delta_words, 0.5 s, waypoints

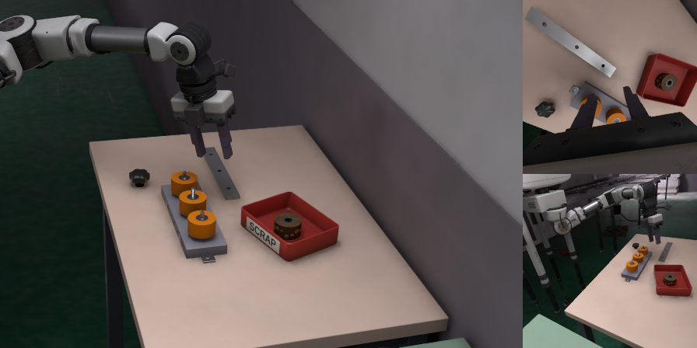R -49 770 1494, 23 97 3, 89 -20 -42, 48. Camera 882, 3 48 88, 100 -5 0

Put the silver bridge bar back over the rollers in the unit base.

R right 7 down 11 away 92 tipnear 6 ccw 37 tipleft 11
